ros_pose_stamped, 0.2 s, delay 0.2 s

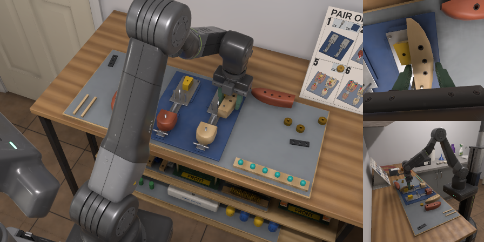R 562 -193 51, 0 0 -100, -19 -98 0, 47. Base. Camera -282 -285 993, 60 18 -78, 28 -96 0
pose: {position: {x: 0.5618, y: -0.1932, z: 0.0507}, orientation: {x: -0.996, y: 0.094, z: 0.001, w: 0.002}}
gripper: {position: 0.0473}
base: {forward: 0.0000, left: 0.0000, turn_left: 0.000}

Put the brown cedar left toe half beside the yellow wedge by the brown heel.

pose: {position: {x: 0.5660, y: -0.2015, z: 0.0808}, orientation: {x: -0.999, y: 0.046, z: 0.002, w: 0.002}}
gripper: {position: 0.0563}
